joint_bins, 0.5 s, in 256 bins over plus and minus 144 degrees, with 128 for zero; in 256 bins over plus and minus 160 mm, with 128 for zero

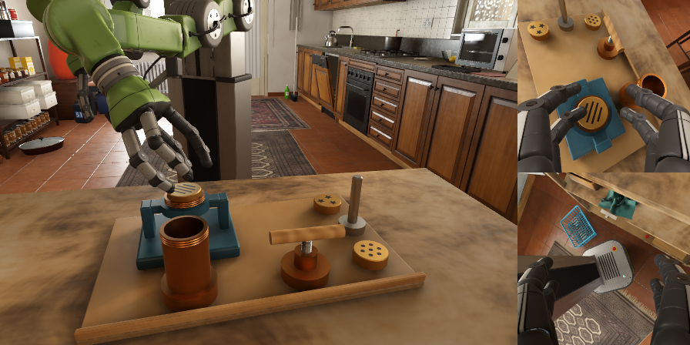R joints -18 -54 69 101 94 -151 117, 267 -6 156, -18 43 -88, 89 -31 -33, 126, tips 18 -74 147, 18 74 147, -18 74 147, -18 -74 147. L joints 6 -18 85 29 -2 -114 -132, 502 413 137, -5 64 -77, 94 28 17, 58, tips 18 37 147, 18 -37 146, -18 -31 146, -18 32 147. Torso joints 764. Base. Camera 849 721 328, -81 -44 -39, -48 88 0

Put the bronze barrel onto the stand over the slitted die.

128 128 128 128 128 128 128 255 128 128 128 128 128 128 128 128 128 128 128 128 135 137 128 122 140 127 162 116 128 128 128 128 128 128 128 125 128 128 131 128 128 128 128 128
